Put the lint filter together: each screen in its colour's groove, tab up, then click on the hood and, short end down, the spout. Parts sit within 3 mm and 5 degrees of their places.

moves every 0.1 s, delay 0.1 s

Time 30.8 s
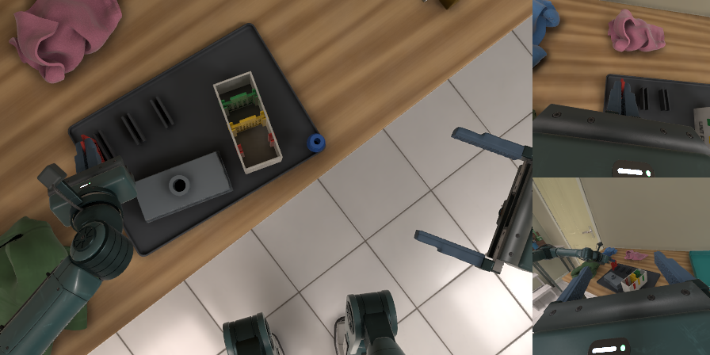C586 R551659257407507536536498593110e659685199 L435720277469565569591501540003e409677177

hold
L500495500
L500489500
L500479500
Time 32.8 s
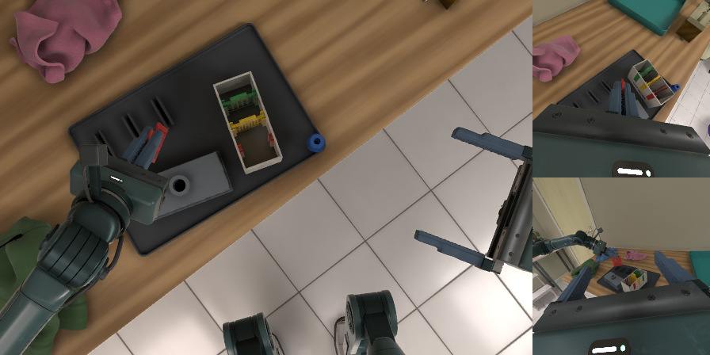C586 R551659257407507536536498593110e659684199 L467697278530565570592501460003e407668177

L524500499500518500500e505499511
L524500498500518499500e505499511
L522500498500517500500
L522500498500518500500
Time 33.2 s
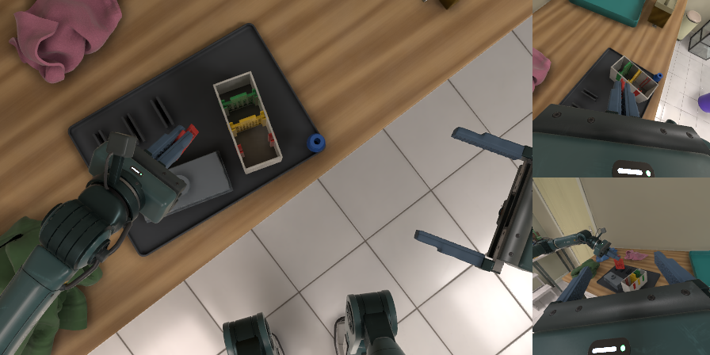C586 R551659257407507536536498593110e659685199 L477697278548565559577500437003e409668182

L522500498500518500500
L523500498500518500500
L522500498500518500500
L521500498501517500500
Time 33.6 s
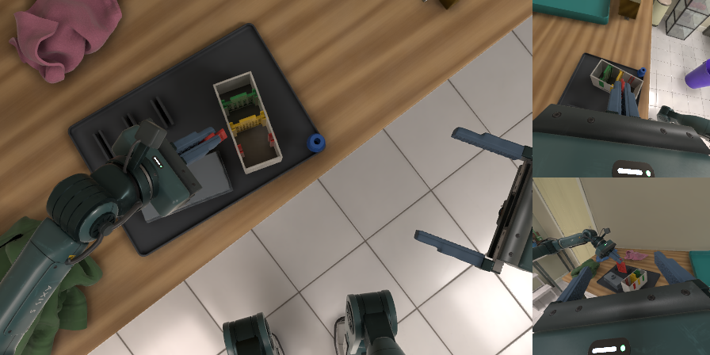C586 R551659257407507536536498593110e659685199 L487697277562565544557500418003e414670189

L520500498501515500500
L515500499500512500500
L509500499500508500500
hold
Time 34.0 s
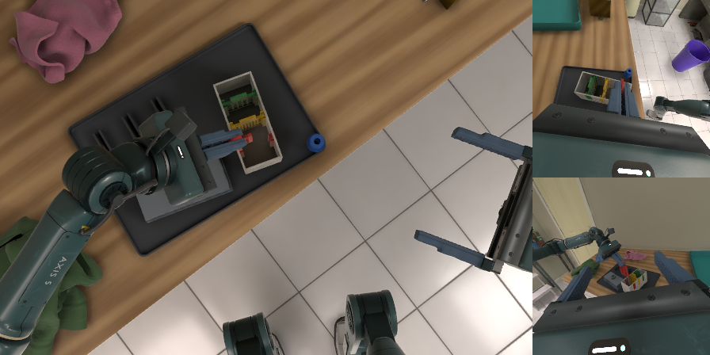C586 R551659257407507536536498593110e659685199 L496697276571565529537501407003e419672196

hold
L500500500
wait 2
L504501502
L508502503
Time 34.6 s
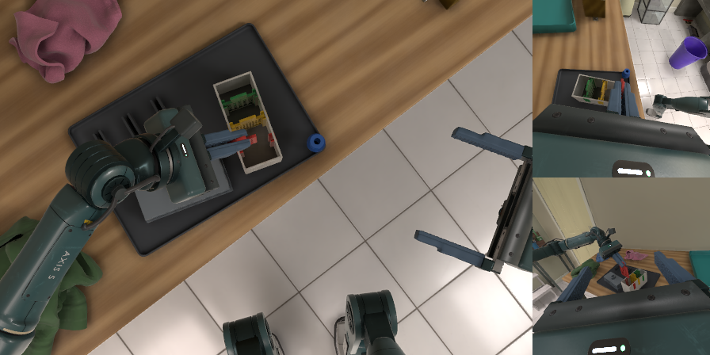C586 R551659257407507536536498593110e659685199 L497697276571565527534501406003e419673196

L512503505
L513504505500501500500
L509507504
L505509501
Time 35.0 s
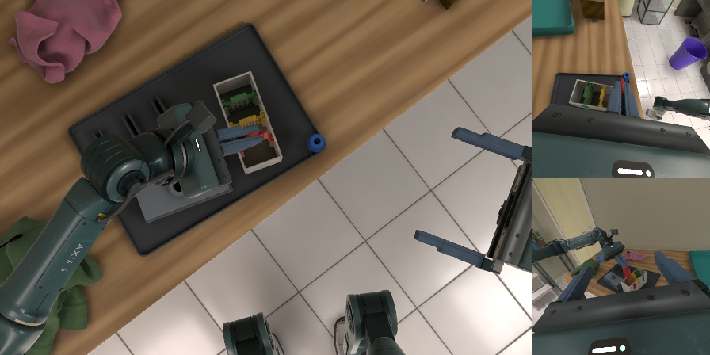C586 R551659257407507536536498593110e659685199 L502698278572565526534501406003e422673200

L501508500
L500508500
L500509500
L500511500
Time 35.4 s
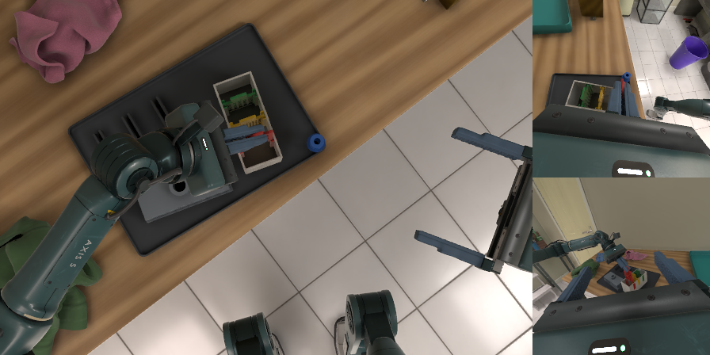C586 R551659257407507536536498593110e659685199 L503702278572565526533501406003e423675200

L500516500
L500521500
L500523500
L500522500
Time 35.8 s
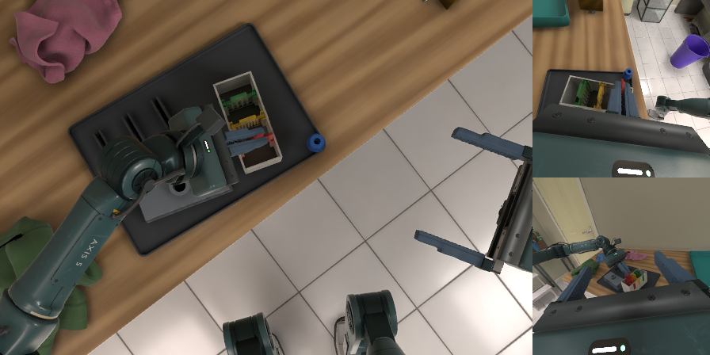C586 R551659257407507536536498593110e659685199 L503709278572565526533501406003e424678199

L500519500
L500514500
L500510499
L500506500499500500515
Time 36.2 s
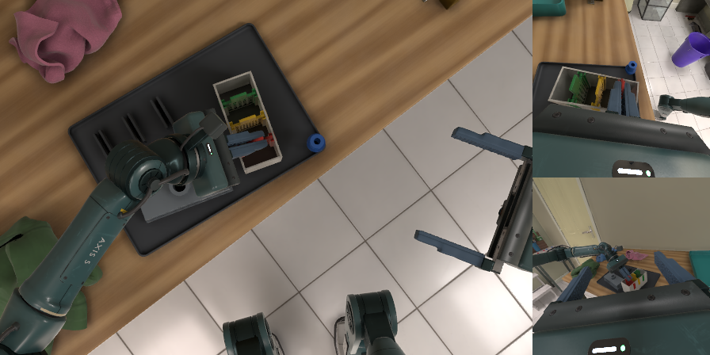C586 R551659257407507536536498593110e659685199 L503717278572565526533501406003e424682199

L500503500
hold
hold
hold
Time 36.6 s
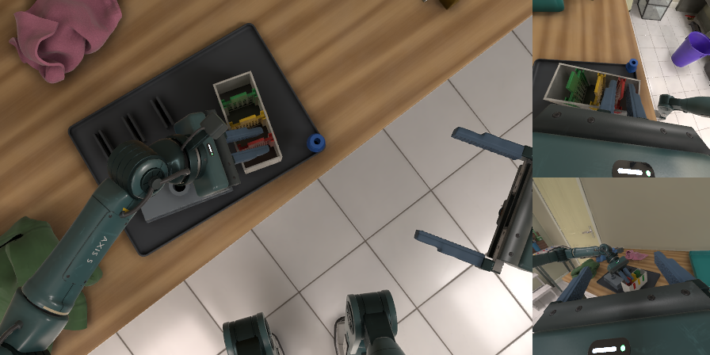C586 R551659257407507536536498593110e659685199 L503719278572565526533500406018e425683199

hold
L499496500
L497491499
L494482498
L489477496500500501540
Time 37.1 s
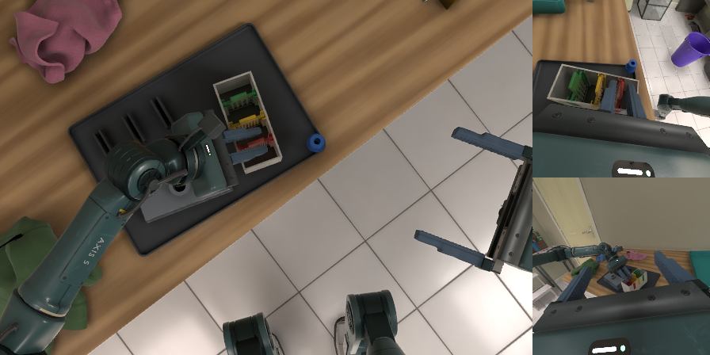C586 R551659257407507536536498593110e659685199 L502716278572565525533500406018e424682199

L479485490500500501540
L467498484500499501540
L461509481500499501540e479498472
L460515479499500501539e480498470
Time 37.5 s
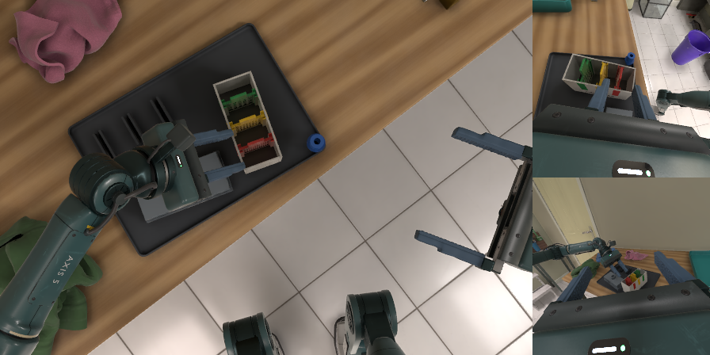C586 R551659257407507536536498593110e659685199 L491712273570566527535501406045e418679193

L460518479499500501500
L462517480
L467514483499500501500
L474511486
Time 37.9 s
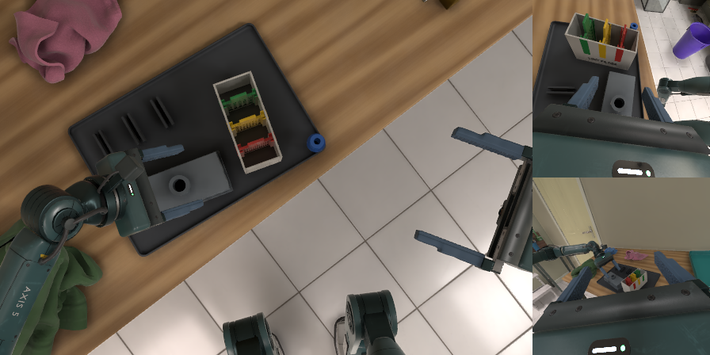C586 R551659257407507536536498593110e659685199 L473719264570567526535501406079e410679179

L482508491500500501500
L489505495
L495503498
hold
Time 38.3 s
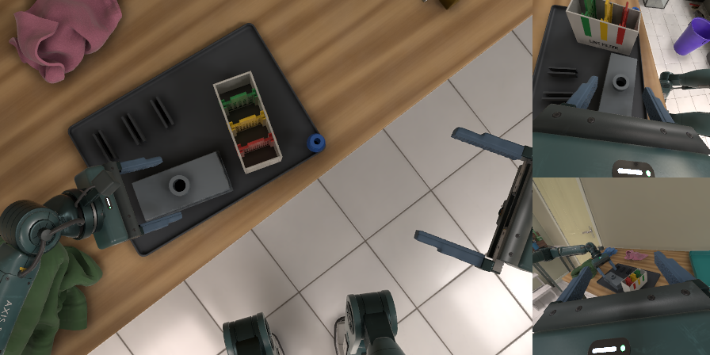C586 R551659257407507536536498593110e659685199 L466722260569567526535501406079e408679173

L500500500
hold
L500500500
L501503501
L503507502500499500500
L507513502
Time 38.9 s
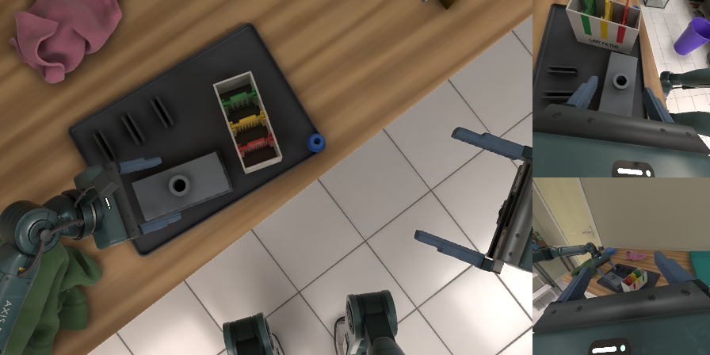C586 R551659257407507536536498593110e659685199 L466722260569568526535501406079e408679173

L509516503
L509517504
L508516503
L506511502
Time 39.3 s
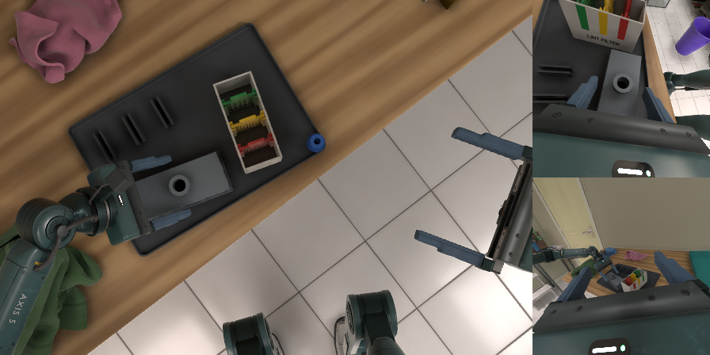C586 R551659257407507536536498593110e659685199 L470729262569568527535501407079e409682175

L504506501
L502503501
hold
hold
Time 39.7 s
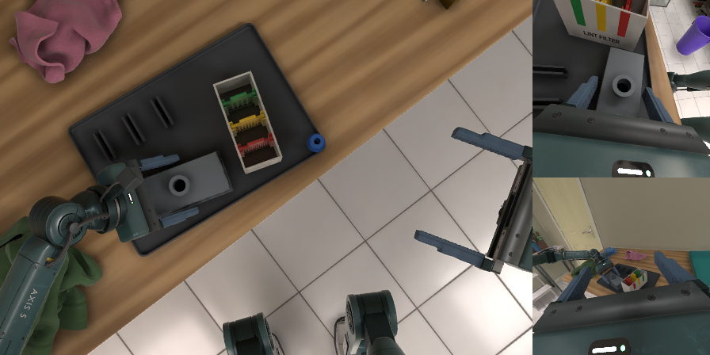C586 R551659257407507536536498593110e659685199 L472733262569568527536501407079e410684177

L500500500499500500481
hold
hold
hold
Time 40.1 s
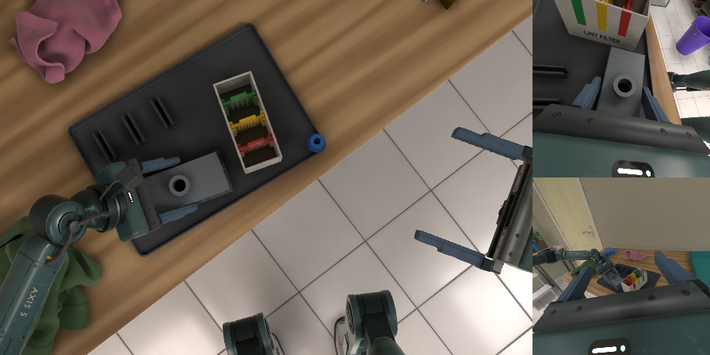C586 R551659257407507536536498593110e659685199 L472733262569568526536500407065e411684177

hold
hold
L500500500500500500495
hold
L500496500
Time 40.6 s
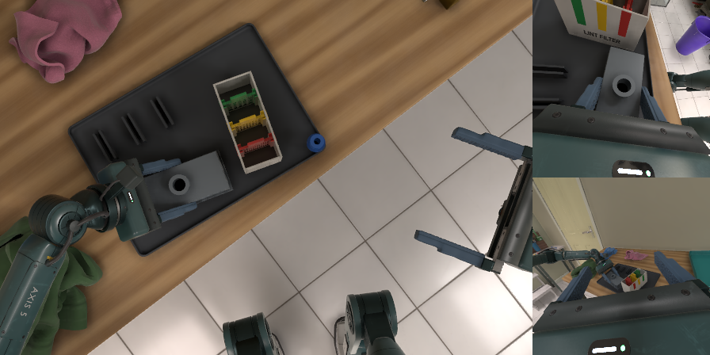C586 R551659257407507536536498593110e659685199 L472733262569568526536500407063e411684177

L500489499
L500478500
L500468501501499500500
L502462503500495500500
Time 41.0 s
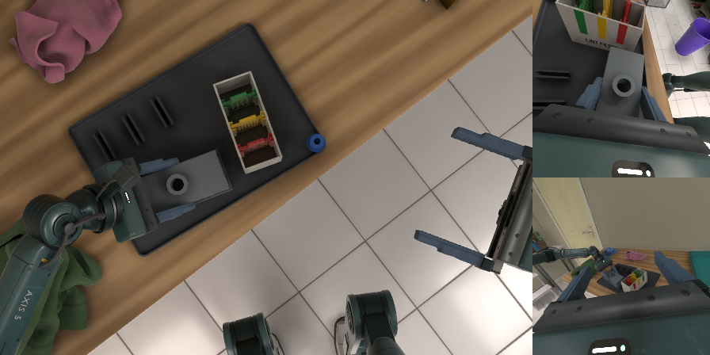C586 R551659257407507536536498593110e659685199 L472726262569568526536500407063e410682177

L503460504500491500500
L505466506500487500500
L506475508500484500500e496485497
L506484508500483500500e497488498
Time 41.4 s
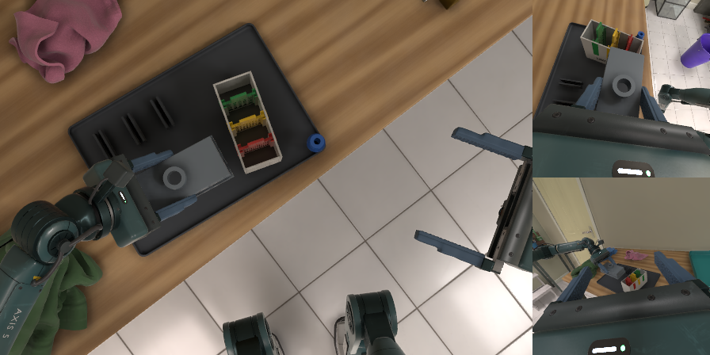C586 R551659257407507536536498593110e659685199 L473710264563568537550500414063e408675175

L506489508500482500500e498491499
L506493509500482499500e499493501
L506495509500482499500
L506497508500481500500
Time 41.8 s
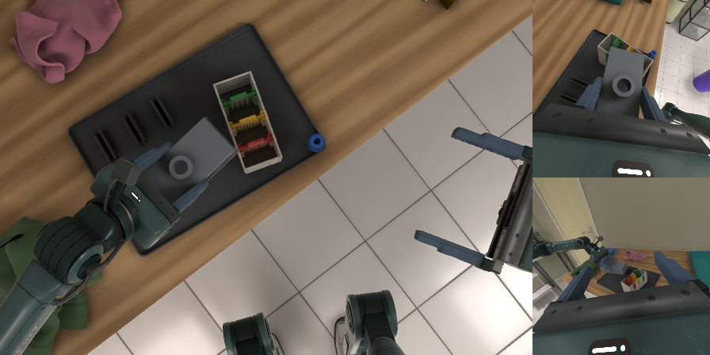C586 R551659257407507536536498593110e659685199 L476706268551568553572500430063e407671175

L506498507500481500500
L506500507499482500500
L505500508499482500500
L505499508500481500500
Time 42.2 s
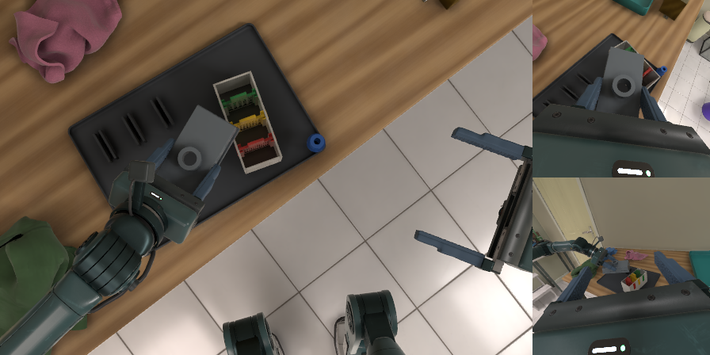C586 R551659257407507536536498593110e659685199 L479705271534568564588500453063e408670179

L505499507501481499500
L505500507500481499500
L505500507500481500500
L505500507500481500500
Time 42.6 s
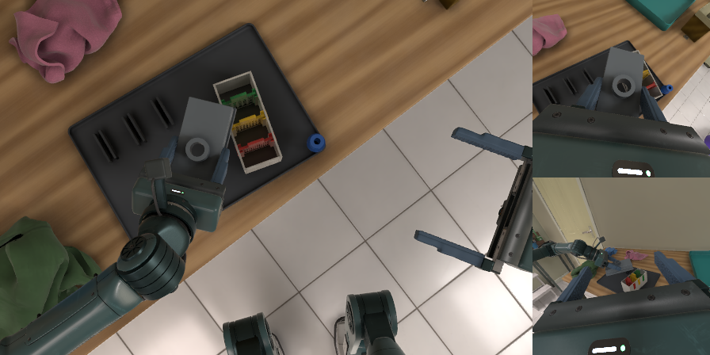C586 R551659257407507536536498593110e659684199 L481705275515568572598499480063e413673187

L505500506500482500500e517502523
L504500506500482500500
L504499505499481500500
L505500505499481500500
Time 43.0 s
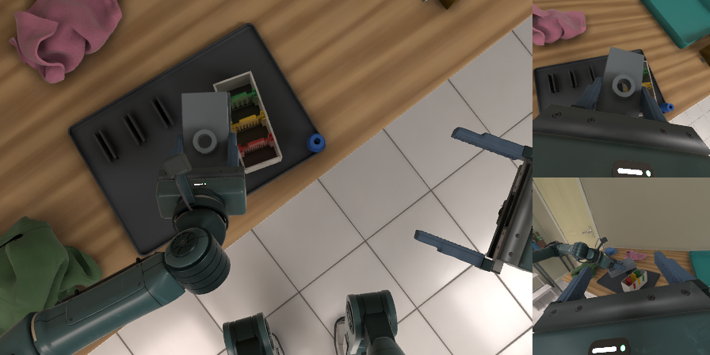C586 R551659257407507536536498593110e659685199 L483705277494568573600499508063e420675197

L505500505500483500500
L504501504500486500500
L503500502500490500500
hold
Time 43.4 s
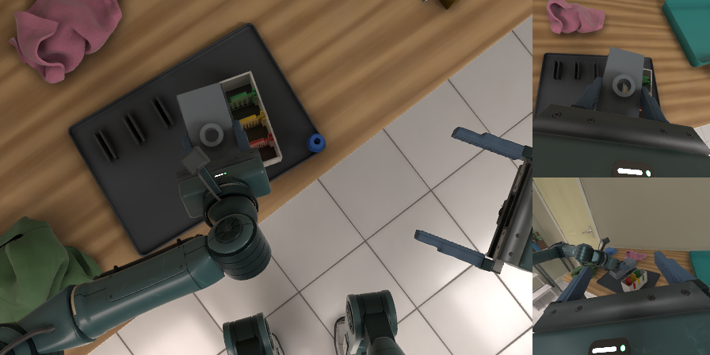C586 R551659257407507536536498593110e659684199 L485705279477568569595499532063e430676206

L500500500500499500500
hold
L500500500
hold
L503500502
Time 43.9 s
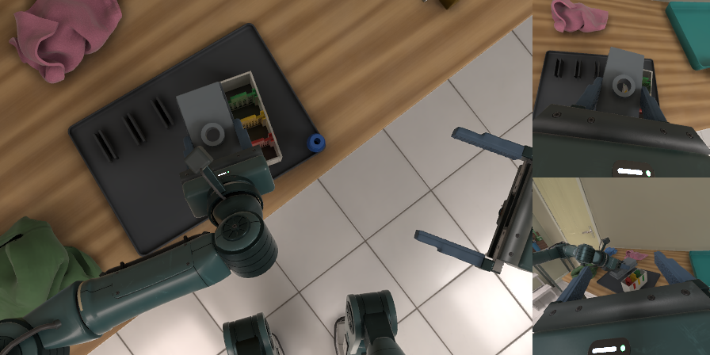C586 R551659257407507536536498593110e659685199 L485705279476568569594499534063e432677207

L507501505501500499500
L514501509503500498500
L520503512504500497500
L520506513504500496500
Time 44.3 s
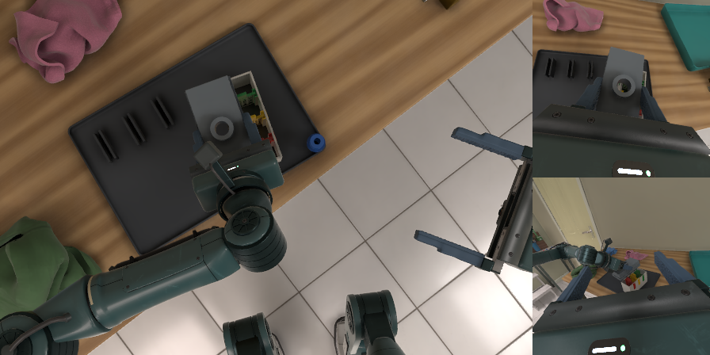C586 R551659257407507536536498593110e659685199 L490705282477567571594496534063e434677209

L518510512503500497500
L511512507502500498500
L505513502
L500511500
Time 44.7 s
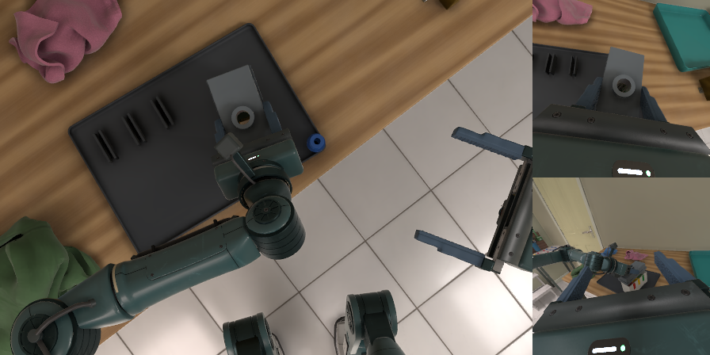C586 R551659257407507536536498593110e659685199 L496710286479565573594492534063e440681212

L500507500
L500504501
L501502502
L501501503e502496502
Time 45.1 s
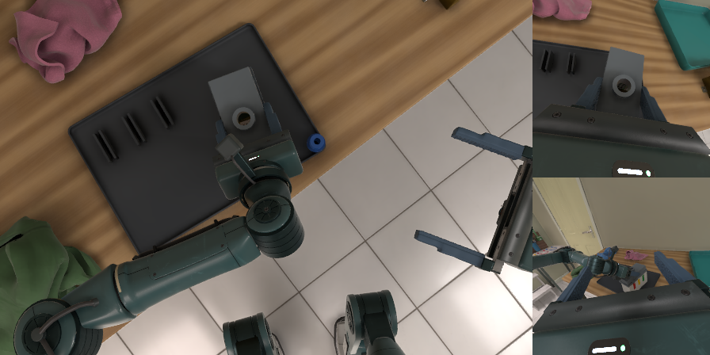C586 R551659257407507536536498593110e659685199 L496713287479565573594491534063e440682211

L501500503
L501501502498500502500
L501503501497500504500
L501504500497500504500
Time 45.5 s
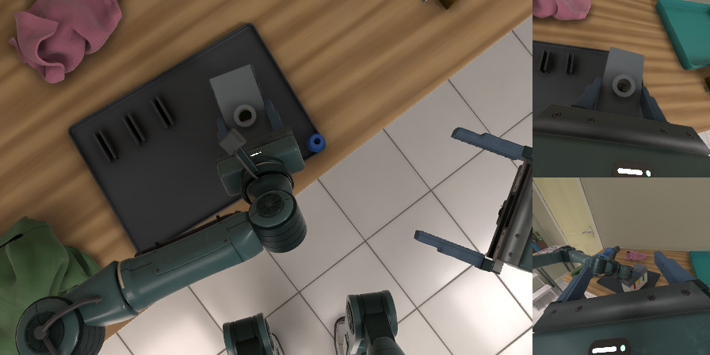C586 R551659257407507536536498593110e659684198 L496713288478566572594494534063e441681212

L501504500497500503500
L500503500498500502500
L500501500499500501500
hold
